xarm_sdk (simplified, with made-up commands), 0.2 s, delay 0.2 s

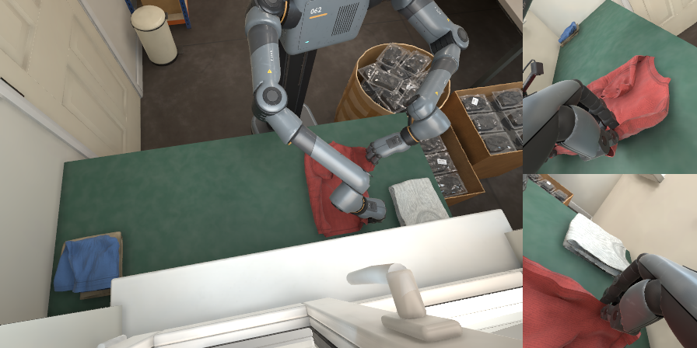R 708 -40 53, 10 13 -99, 39 90 16, 0, tips 16 42 122, 24 53 125, 6 53 125, -13 48 121. L 527 57 99, 0 0 -100, 5 100 0, 0, tips 16 -44 121, 24 -57 125, 6 -53 124, -13 -48 121. Base. Camera 796 -481 974, -35 13 -93, 33 94 1
right.set_servo_cartesian([708.0, -39.8, 52.7, 170.6, 2.1, 156.1])
right.set_gripper_position(0)
right.move_thumb(16.0, 41.5, 121.9)
right.move_index(24.0, 52.7, 124.7)
right.move_middle(5.6, 52.7, 124.6)
right.move_ring(-12.6, 47.8, 120.7)
left.set_servo_cartesian([526.7, 57.3, 99.1, 179.7, 0.2, 177.1])
left.set_gripper_position(0)
left.move_thumb(16.5, -43.5, 121.2)
left.move_index(24.4, -56.8, 125.0)
left.move_middle(5.6, -53.1, 124.1)
left.move_ring(-12.7, -48.2, 120.5)
base.move(0.0, 0.0, 0.0)

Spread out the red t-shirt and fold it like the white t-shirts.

right.set_servo_cartesian([705.8, -49.9, 56.1, 167.8, 2.1, 156.0])
right.move_thumb(21.3, 72.3, 105.7)
right.move_index(22.0, 31.0, 113.7)
right.move_middle(5.6, 41.1, 118.5)
right.move_ring(-12.8, 48.4, 120.7)
left.set_servo_cartesian([517.4, 28.1, 112.8, 178.3, 0.1, 176.3])
left.move_thumb(21.5, -72.7, 105.2)
left.move_index(22.4, -33.8, 114.0)
left.move_middle(5.6, -42.7, 118.8)
left.move_ring(-12.8, -48.1, 120.5)
